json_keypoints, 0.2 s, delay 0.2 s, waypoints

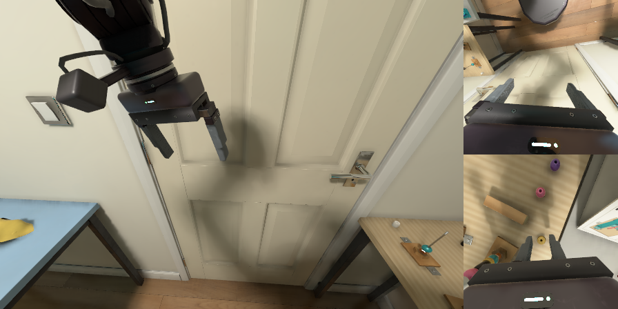R 79 -678 43, 6 -27 -96, -97 -22 0, 34. L 387 24 406, 13 -25 -96, 44 88 -17, 110. Base. Camera 141 -14 550, 84 -11 -53, -13 -99 0
{"right": {"points": [71.7, -646.1, 158.5, 105.7, -672.1, 43.2, 53.0, -684.2, 43.0]}, "left": {"points": [372.1, 54.7, 521.2, 416.2, 81.4, 394.8, 358.4, -32.8, 417.4]}, "base": [0.0, 0.0, 0.000]}

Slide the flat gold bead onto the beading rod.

{"right": {"points": [71.5, -645.7, 156.0, 105.7, -671.9, 40.8, 53.0, -684.0, 40.6]}, "left": {"points": [372.4, 54.1, 521.1, 416.5, 80.8, 394.8, 358.7, -33.5, 417.3]}, "base": [0.2, -0.3, 0.001]}
